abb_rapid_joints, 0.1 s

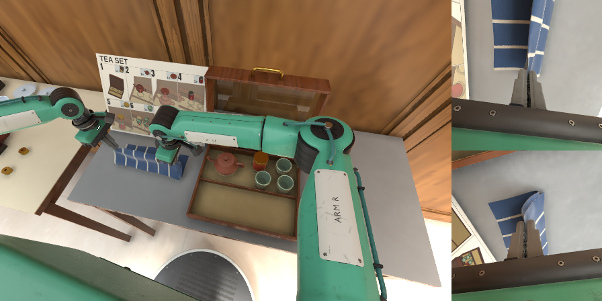R joints 83 -2 -99 90 -97 73 1, 460 186 884, -2 15 -99, -100 -5 1, 3. L joints 77 83 -94 117 89 -71 -54, 443 421 885, 0 -17 -99, -100 -5 1, 2. Torso joints 641. Base. Camera 193 -109 1507, 49 19 -85, 32 -95 -2
T_ROB_R: MoveAbsJ [82.7,-2.3,-98.6,90.3,-97.0,73.0,0.6], vmax, fine, tool0;
T_ROB_R: g_MoveTo 2.8;
T_ROB_L: MoveAbsJ [77.2,83.0,-93.8,117.1,89.3,-70.5,-54.3], vmax, fine, tool0;
T_ROB_L: g_MoveTo 2.0;
Set_torso [641.2];
Set_base [0.0,0.0,0.0];

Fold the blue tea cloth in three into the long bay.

T_ROB_R: MoveAbsJ [81.1,-3.0,-99.3,84.3,-97.0,71.6,-4.7], vmax, fine, tool0;
T_ROB_R: g_MoveTo 5.8;
T_ROB_L: MoveAbsJ [75.9,78.8,-94.1,111.3,89.0,-68.9,-55.7], vmax, fine, tool0;
T_ROB_L: g_MoveTo 0.0;
Set_base [0.1,0.1,0.0];
